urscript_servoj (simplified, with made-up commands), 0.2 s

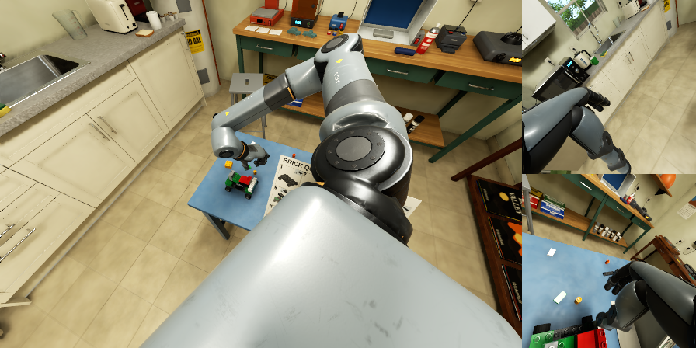R joints 65 75 -92 107 -114 92 -23, 407 -332 137, 0 1 -100, -25 -97 -1, 45, tips 17 18 124, 26 78 125, 6 80 124, -13 40 67. L joints -6 54 39 128 65 -98 11, 433 471 413, 1 0 -100, -100 0 -1, 96, tips 17 13 122, 29 -106 123, 6 -107 125, -18 -107 121. Torso joints 738. Base. Head -46 58. Camera 98 -50 719, 37 -39 -85, -72 -69 0
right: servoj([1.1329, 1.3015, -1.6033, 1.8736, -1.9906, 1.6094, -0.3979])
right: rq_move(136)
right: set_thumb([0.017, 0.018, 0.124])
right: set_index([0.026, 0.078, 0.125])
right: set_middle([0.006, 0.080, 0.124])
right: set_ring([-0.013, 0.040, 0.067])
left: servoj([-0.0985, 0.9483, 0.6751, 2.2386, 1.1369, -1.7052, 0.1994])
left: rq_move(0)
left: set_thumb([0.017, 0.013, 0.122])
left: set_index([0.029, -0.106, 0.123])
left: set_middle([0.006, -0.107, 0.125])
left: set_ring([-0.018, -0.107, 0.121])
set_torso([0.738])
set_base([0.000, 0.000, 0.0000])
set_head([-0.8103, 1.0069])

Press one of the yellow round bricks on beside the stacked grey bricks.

right: servoj([1.0937, 1.2603, -1.5711, 1.7114, -1.8854, 1.6187, -0.3167])
right: rq_move(174)
right: set_thumb([0.017, 0.025, 0.124])
right: set_index([0.026, 0.073, 0.125])
right: set_middle([0.006, 0.069, 0.124])
right: set_ring([-0.013, 0.040, 0.066])
left: servoj([-0.0981, 0.9488, 0.6742, 2.2384, 1.1367, -1.7053, 0.1999])
set_base([0.000, 0.000, -0.0002])
